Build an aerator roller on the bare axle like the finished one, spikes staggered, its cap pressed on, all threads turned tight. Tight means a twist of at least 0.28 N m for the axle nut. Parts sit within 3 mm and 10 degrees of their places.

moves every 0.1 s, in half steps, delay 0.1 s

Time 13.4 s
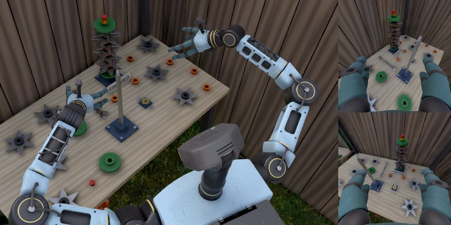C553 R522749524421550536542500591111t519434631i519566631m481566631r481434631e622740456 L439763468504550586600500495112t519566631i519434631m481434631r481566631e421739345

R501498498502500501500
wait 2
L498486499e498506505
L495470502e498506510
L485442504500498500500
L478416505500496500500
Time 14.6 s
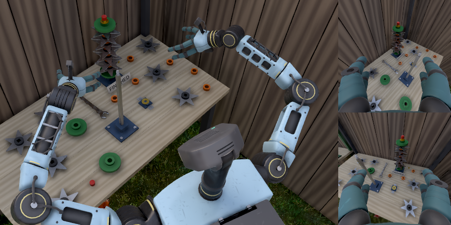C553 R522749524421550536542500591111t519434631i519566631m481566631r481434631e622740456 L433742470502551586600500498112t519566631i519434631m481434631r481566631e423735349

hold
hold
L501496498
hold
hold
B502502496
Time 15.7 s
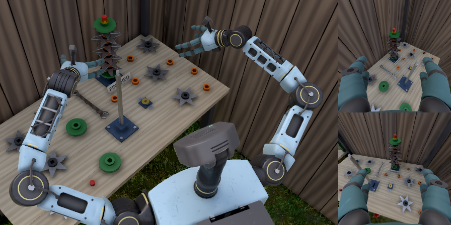C553 R534749529426550545552500585111t519434631i519566631m481566631r481434631e625740448 L439738486511550586599500487112t519566631i519434631m481434631r481566631e414734372

B522519443
B518515454
B512510469
B505505487
hold
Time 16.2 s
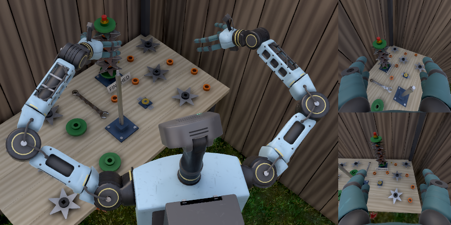C553 R551749534435550557565500576111t519434631i519566631m481566631r481434631e628740440 L450739508525550583596500471112t519566631i519434631m481434631r481566631e408734394

hold
hold
hold
hold
R499500497
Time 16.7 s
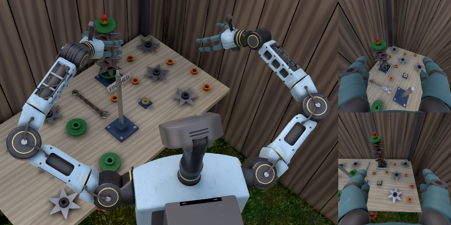C553 R552749534435550557566500575111t519434631i519566631m481566631r481434631e628740440 L450738508525550583596500471112t519566631i519434631m481434631r481566631e408734395

hold
hold
hold
hold
R492506490500498500500t500506500i500494500m500494500r500506500
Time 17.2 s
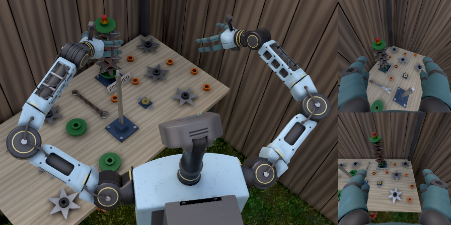C553 R551749534435550557566500575111t519434631i519566631m481566631r481434631e628740440 L450738508525550583596500471112t519566631i519434631m481434631r481566631e408734395

R481516480500496500500t500512500i500488500m500488500r500512500
R460534462500492500500t500512500i500488500m500488500
R443550446500488500500t500511500i500489500m500489500r500511500
R428564432500486500500t500511500i500489500m500489500r500511500
R420572426500484500500t500511500i500489500m500489500r500511500
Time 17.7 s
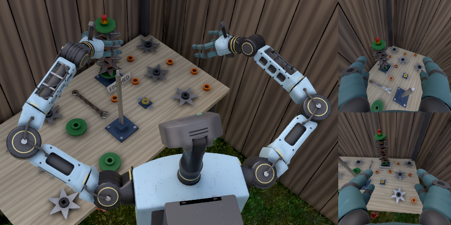C553 R543756526432550553561500579084t519450631i519551631m481551631r481449631e630742439 L450738508525550583596500471112t519566631i519434631m481434631r481566631e408734395

R417576422500482500500t500511500i500489500m500489500r500511500e498504504
R415576422499482502500t500511500i500489500m500489500r500511500e492500507
R416576420499482502500t500504500i500491500m500491500r500510500e485496513
R414576419498482499500t500504500i500496500m500496500r500504500
R414576419498480499500t500500499i500500499m500500499r500500499
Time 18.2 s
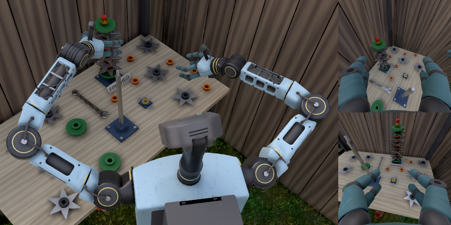C553 R527770512426550546553500585059t519463631i519538632m481538632r481462632e629742440 L450738508525550583596500471112t519566631i519434631m481434631r481566631e408734395

R416576420500482500500t500507499i500492499m500492499r500508499
R416576420500482500500t500501500i500499500m500499500r500501500
R414576419500482500500t500507500i500489499m500489499r500511499e452500537
R414576419500480500500t500498500i500501500m500501500r500499500e453526545
R414576419499482502500e455552550
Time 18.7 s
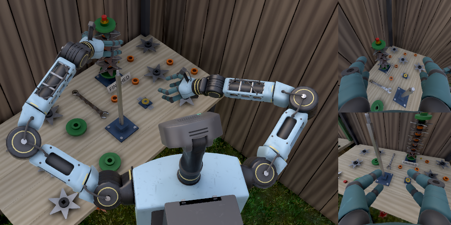C553 R507788494421550535540499591046t519468631i519531631m481531631r481469631e620741448 L450738508525550583596500471112t519566631i519434631m481434631r481566631e408734395

R416576420499482502500e450570552
R416574420499482502500
R416574420499482502500
R417574422500482500500
R417574422502482501500
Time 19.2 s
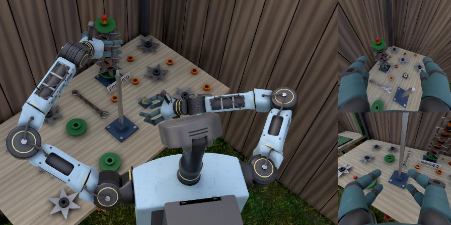C553 R489804478417551524528500596053t519465631i519535631m481535631r481466631e609757458 L450738508525550583596500471112t519566631i519434631m481434631r481566631e408734395

R417576422502482501500e424584527
R417576422501484503500e418584520
R417576422499484502500
R416576424500484500500
R418576425500484500500
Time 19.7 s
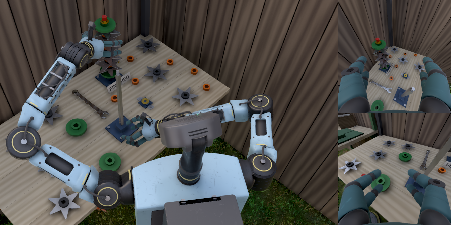C553 R473818464415550515518500598054t519465631i519535631m481535631r481465631e596770461 L450738508525550583596500471112t519566631i519434631m481434631r481566631e408734395

R423576432502484501500
R431574444502488501500
R449562463500492500500
R465548480
R484530493
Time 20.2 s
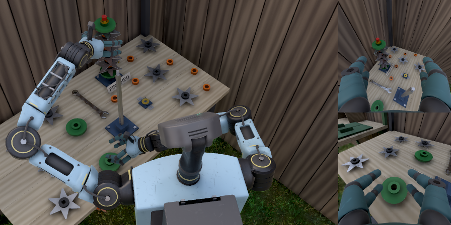C553 R458834451414550507508501600054t519465631i519535631m481535631r481465631e578786459 L450738508525550583596500471112t519566631i519434631m481434631r481566631e408734395

R495516498
hold
hold
hold
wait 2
Re497490503
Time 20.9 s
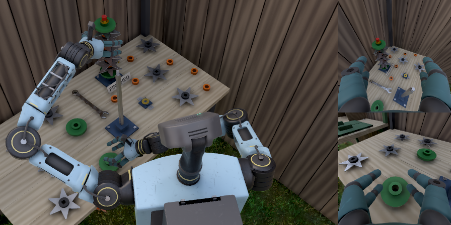C553 R457836451414550507508501600054t519465631i519535631m481535631r481465631e577788458 L450738508525550583596500471112t519566631i519434631m481434631r481566631e408734395

R503498497
hold
hold
R503498499
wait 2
R496510500
